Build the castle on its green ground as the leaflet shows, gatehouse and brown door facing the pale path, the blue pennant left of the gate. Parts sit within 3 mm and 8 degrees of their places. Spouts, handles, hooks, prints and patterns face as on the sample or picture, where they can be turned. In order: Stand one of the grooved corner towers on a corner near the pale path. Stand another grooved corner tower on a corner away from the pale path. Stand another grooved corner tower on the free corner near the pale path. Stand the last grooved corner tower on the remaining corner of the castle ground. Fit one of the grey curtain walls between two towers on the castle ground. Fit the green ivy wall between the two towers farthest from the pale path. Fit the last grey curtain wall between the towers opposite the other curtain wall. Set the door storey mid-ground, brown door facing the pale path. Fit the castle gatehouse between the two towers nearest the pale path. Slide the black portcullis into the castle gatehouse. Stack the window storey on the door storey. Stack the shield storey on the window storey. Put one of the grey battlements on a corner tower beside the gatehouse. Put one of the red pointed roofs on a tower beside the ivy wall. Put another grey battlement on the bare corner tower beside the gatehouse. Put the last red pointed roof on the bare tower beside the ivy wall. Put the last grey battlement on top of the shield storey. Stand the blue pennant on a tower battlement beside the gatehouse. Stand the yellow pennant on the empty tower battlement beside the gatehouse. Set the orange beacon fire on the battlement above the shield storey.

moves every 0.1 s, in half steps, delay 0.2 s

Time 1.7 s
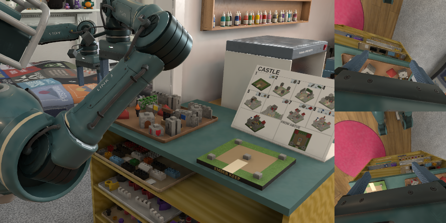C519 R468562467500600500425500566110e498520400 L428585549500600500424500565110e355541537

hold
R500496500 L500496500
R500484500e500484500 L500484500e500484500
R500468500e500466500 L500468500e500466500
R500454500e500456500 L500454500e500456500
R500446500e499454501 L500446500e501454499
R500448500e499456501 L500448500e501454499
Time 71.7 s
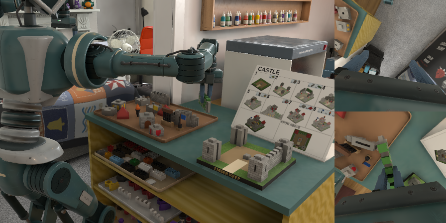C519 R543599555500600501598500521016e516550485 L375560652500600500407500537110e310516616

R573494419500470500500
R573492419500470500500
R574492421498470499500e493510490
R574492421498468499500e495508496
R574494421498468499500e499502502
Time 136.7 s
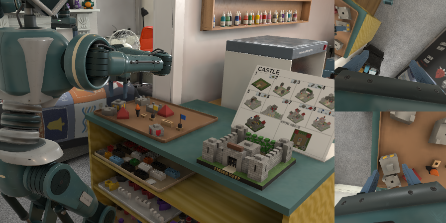C519 R444616622501600499593499463062e494563566 L375559652500600500407500537110e311516616

hold
R500500500
R500504500
R500510497500498500500
R499520494
R500532497
R500538500
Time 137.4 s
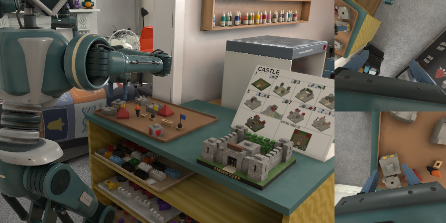C519 R444618621501600499593499464062e494564566 L375560652500600500407500537110e311516616

R500534500
R500524500
R500516500
R500512500
hold
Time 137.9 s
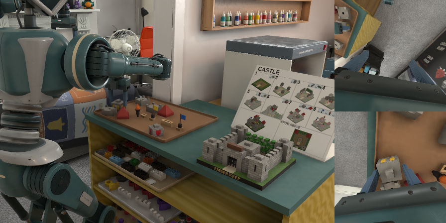C519 R444626621501600499593499464062e493567565 L375559652500600500407500537110e311516616

hold
R500498500500500500483
hold
hold
hold
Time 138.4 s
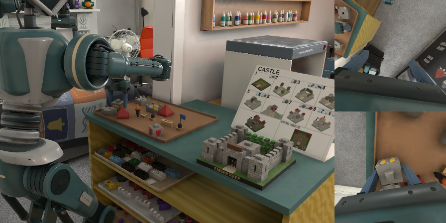C519 R444627621501600499593499464058e493568565 L375560652500600500407500537110e311516616

hold
R500490500
R500476500
R502454501
R505436496
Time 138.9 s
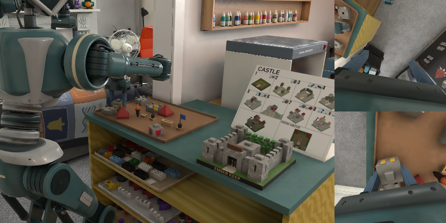C519 R444624621501600499593499464052e494567565 L375560652500600500407500537110e311516616

R520426480
R538430461499502502500
R559444442499506502500
R570462430500508500500
R575476423500508500500
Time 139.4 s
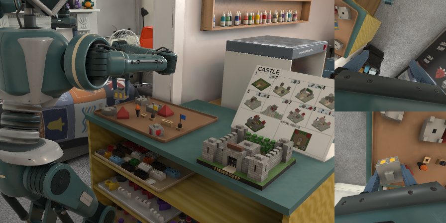C519 R452608613500600499593500462052e502559558 L375560652500600500407500537110e311516616

R579486421500506500500
R580492420498506499500
R580496420497506500500
R579496421497508500500
R579496421500508500500
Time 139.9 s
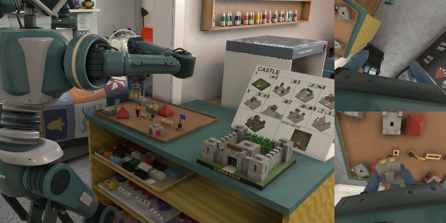C519 R473604592500600499590500456052e516557532 L375560652500600500407500537110e311516616

R580496420500508500500
R580496420500506500500
R578494423498506499500
R580494422498508499500
R580494422500508500500
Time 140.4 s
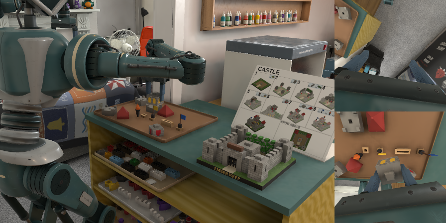C519 R493603571500600499587500451052e520555501 L375560652500600500407500537110e311516616

R580496420500508500500
R579496421498506499500
R582494421498506499500
R580494422500508500500e466492424
R579494421500508500500
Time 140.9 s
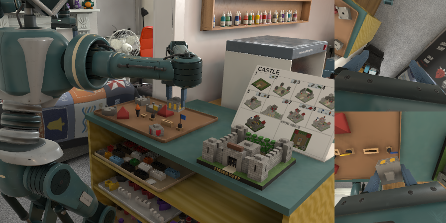C519 R517601548499600499583500444052e513549475 L375560652500600500407500537110e311516616

R579494421500506500500
R579494421498506499500
R579494421498508499500
R580496420498508499500
R582496421500508500500e482500477
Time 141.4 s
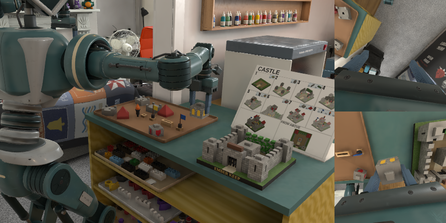C519 R535600529499600499580501440052e504547462 L375560652500600500407500537110e311516616

R580494422500506500500e489502487
R582494421500506497500e495500494
R579496421500508497500e500498500
R574502425498508499500e505500506
R569510431500506500500e510506510
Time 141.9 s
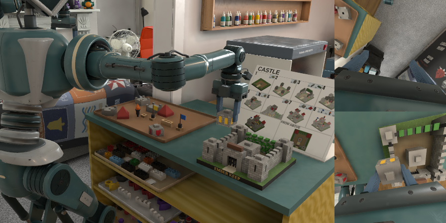C519 R557599507499600499575501434052e501547458 L375560652500600500407500537110e311517616

R555522448498504499500
R536530467
R520530482
R508520496
R502510501
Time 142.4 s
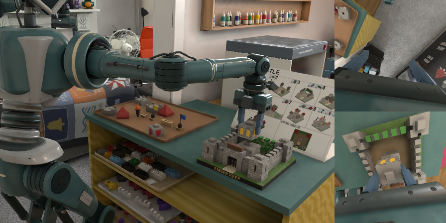C519 R569605495499600499573500432052e503548461 L375560652500600500407500537110e311516616

R499502502
hold
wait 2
R498502499502502501500
R496504495
R496506495501502498500
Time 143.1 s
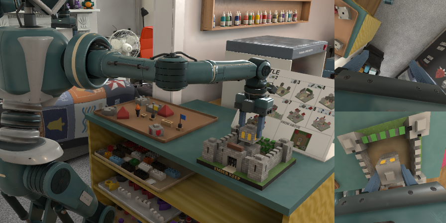C519 R569607495498600499573500432052e503548461 L375560652500600500407500537110e311516616

R497508498
R498508499
R498510499
R500510500
R500510500
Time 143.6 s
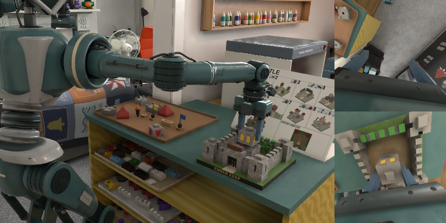C519 R568609494499600500572500431052e502548460 L375560652500600500407500537110e311516616

R500510500
R500508500
hold
hold
R500502500500500500510
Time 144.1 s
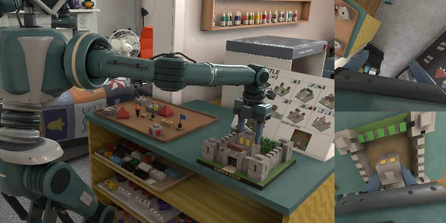C519 R568611494499600499572500431052e503548460 L375559652500600500407500537110e311516616

R500502500502500501509
hold
R500500500500500500500
R500496500
R500486500
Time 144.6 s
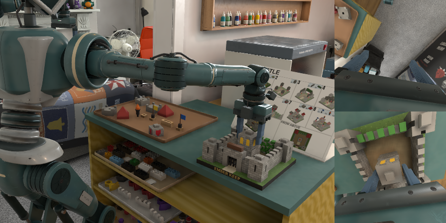C519 R568611494499600500572501431061e503548460 L375560652500600500407500537110e311516616

R497470500
R495454504
R479452515500502500496
R456462530500506500500
R434478544500510500500e479498478
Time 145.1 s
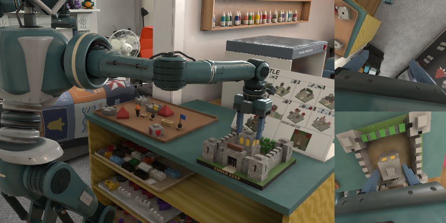C519 R568604494499600500572500431061e502547459 L375560652500600500407500537110e311516616

R420494553500514500500e479502478
R411506559500514500500e479506478
R410512561502514501500
R410516561502516501500
R410514563502516501500
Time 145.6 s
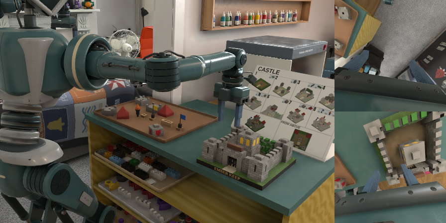C519 R548601507500600499565499424057e496547453 L375559652500600500407500537110e311516616

R408514562502514501500
R410514561500514503500e512506511
R410514561502516501500e518508520
R411514562500516500500e526506529
R408514562500514500500e534506539
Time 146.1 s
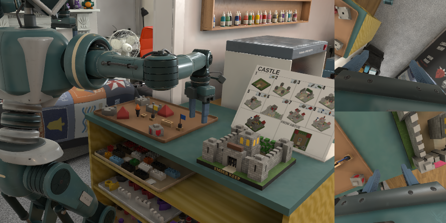C519 R524605524500600500554500416057e498547455 L375560652500600500407500537110e311516616

R408514562502514501500e538506547
R414516559502514501500e540508554
R420520553499514502500e544514562
R433524545499512502500
R451530534502508501500
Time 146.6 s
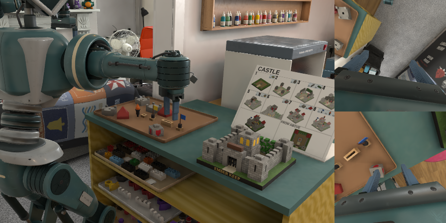C519 R501609540501600499542499409057e508549467 L375560652500600500407500537110e311516616

R469532519502506501500
R483526510
R495516504
hold
hold
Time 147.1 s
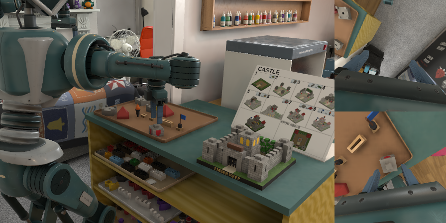C519 R491616546501600499537499407057e513550476 L375560652500600500407500537110e311516616

hold
R500506503
R501516506498498499500
R500528503
R500538500
R500536500
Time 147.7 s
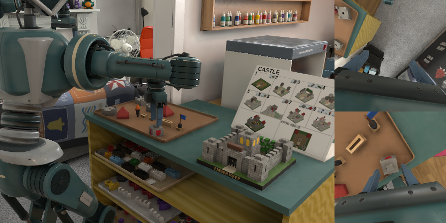C519 R492619547501600499538499407057e513551477 L375560652500600500407500537110e311516616

R500530500
R500522500
R500516500
hold
R500502500
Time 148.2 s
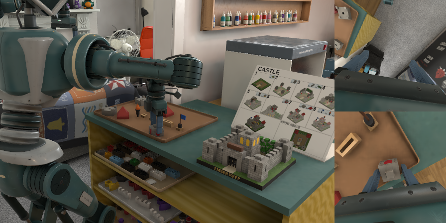C519 R492627547501600499538498407057e514552479 L375560652500600500407500537110e311516616

hold
R498500499499500502482
hold
R500500500500500500500
hold
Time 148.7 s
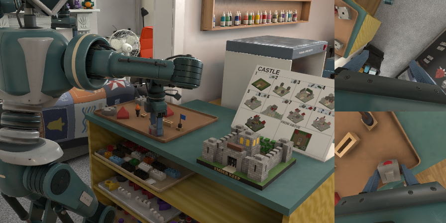C519 R491627547500600498538498407047e514552479 L375560652500600500407500537110e311516616

hold
hold
R500494500
R501486498500500500504
R508472496
R521458488500498500500
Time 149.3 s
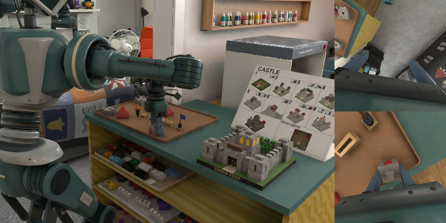C519 R492626547501600498538498407046e514552479 L375560652500600500407500537110e311516616

R538448475500494500500
R558450460500490500500
R575456451500488500500e459488431
R581462445500488500500
R584468445500488500500
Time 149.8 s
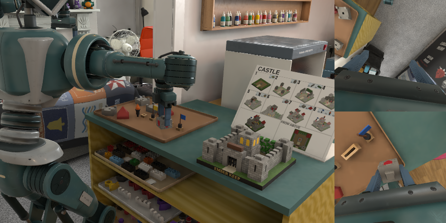C519 R504614539500600499543499410046e507548466 L375559652500600500407500537110e311516616

R585470443498486499500
R585470443500486497500
R585468443501486498500
R585468443500486500500e483502483
R585470443498486499500e491504491
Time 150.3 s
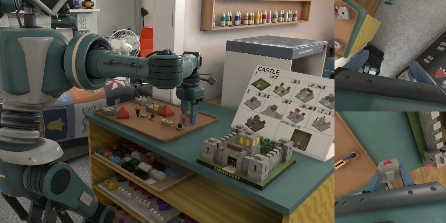C519 R526605524500600499554499416046e498545455 L375560652500600500407500537110e311516616

R585470443498486499500e498502499
R585470443500486500500e502502501
R584470445500486500500
R584470445498486499500
R583472446498486499500
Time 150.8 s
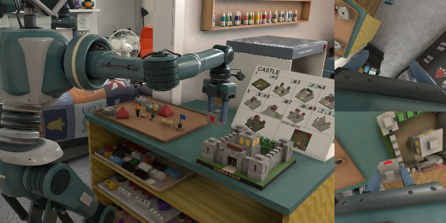C519 R548597508499600500564500423046e497546454 L375559652500600500407500537110e311516616

R579478448498486499500
R566490456500488497500
R552504466500492497500
R534514477
R517518490500498500500
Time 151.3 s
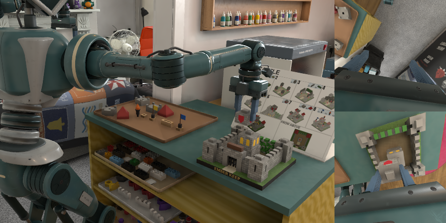C519 R567593496500600499572500430046e502545459 L375559652500600500407500537110e311516616

R507514497
hold
hold
hold
R498500499
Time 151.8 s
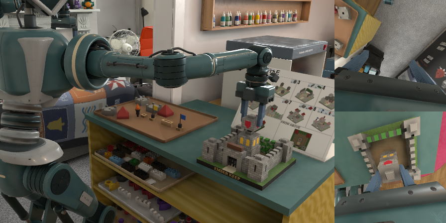C519 R569596494500600499572500431046e503546460 L375560652500600500407500537110e311516616

R497504500497500500500e500508500
R497506500
R497508500
R498508499
R500508497
R501508498
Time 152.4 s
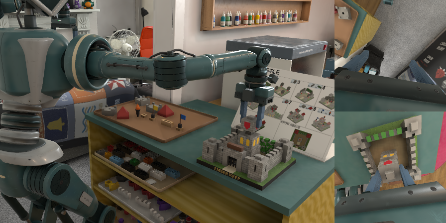C519 R568598494499600498572499431046e503547460 L375559652500600500407500537110e311516616

R500510500
R499510502
R500508500
R500508500
R500508500
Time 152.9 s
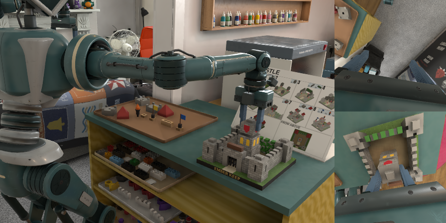C519 R568601494499600498572499431046e503547460 L375559652500600500407500537110e311516616

R500506500
hold
hold
R500502500499500502510
R500502500499500502509
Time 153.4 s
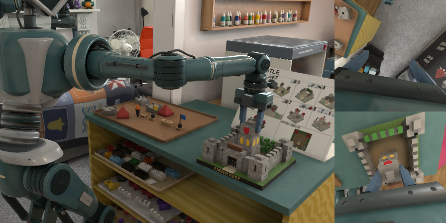C519 R568602494499600499572499431046e503547460 L375560652500600500407500537110e311516616

hold
hold
R500498500
R500490500
R499478502
R495460506
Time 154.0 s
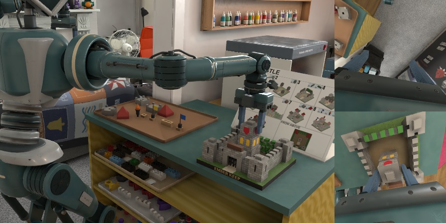C519 R568602494499600498572500431055e503547460 L375560652500600500407500537110e311516616

R488450516500500500510
R472458542
R456474564
R445494584e505504506
R439508592e507512507
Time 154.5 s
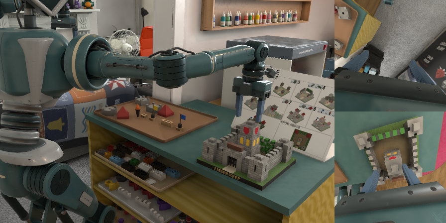C519 R563591502499600498572499431065e503545460 L375559652500600500407500537110e311516616

R435516596
R437520595502498501500
R438522593
R437520595
R437518595
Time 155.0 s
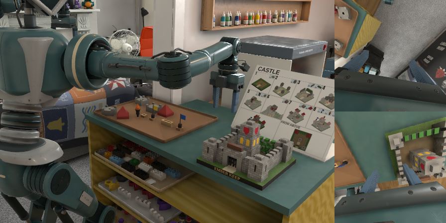C519 R548595525499600498573499432065e507547466 L375560652500600500407500537110e311516616

R437518595500498500500
R438520593
R438520593
R437520595
R437520595502498501500
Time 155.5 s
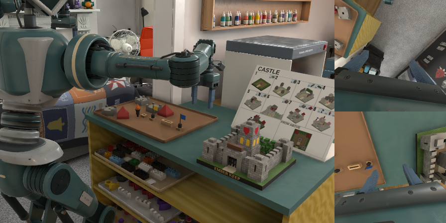C519 R530600552500600498574499432065e515550481 L375559652500600500407500537110e311516616

R439518592
R438518593
R438520593e510516599
R437520595
R438518593
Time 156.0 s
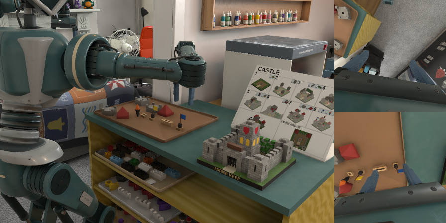C519 R515605575500600498574499433065e520556504 L375559652500600500407500537110e311516616

R438520593500498500500
R438520593
R438520593
R441522588503498500500
R446524582
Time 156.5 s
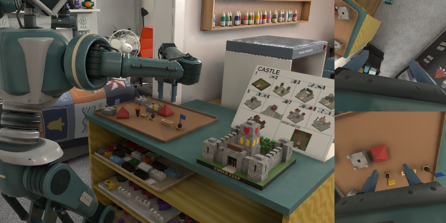C519 R499610600500600497575498434065e516561532 L375559652500600500407500537110e311516616

R459530564
R470534545
R485532524
R494522508
R499512502
